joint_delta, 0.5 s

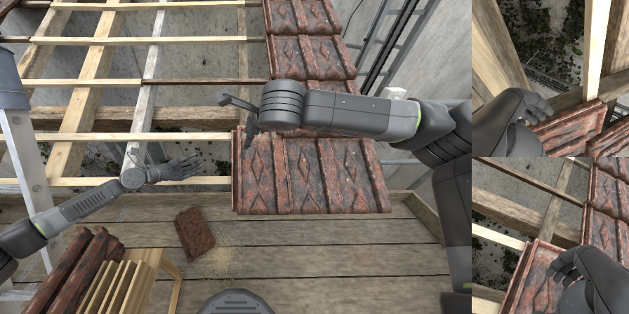R joints 105 31 -85 115 57 -86 98, 490 -36 1121, 21 22 -95, 97 -17 18, 50, tips 15 15 124, 21 79 125, 4 80 126, -12 80 121, -28 81 109. L joints 47 58 -61 99 107 -17 106, 554 165 976, 39 -89 22, -53 -2 85, 68, tips 15 -6 125, 21 -88 125, 4 -88 125, -12 -89 122, -27 -91 109. Torso joints 301. Base. Head 0 40. Camera 88 1 1400, 75 0 -67, 0 -100 0

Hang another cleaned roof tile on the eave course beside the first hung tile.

R501495500500500497503499t500500500i500500500m500500500r500500500l500500500 L495502505501506499493501t500500500i500500500m499500500r500500500l500500500 B500505594
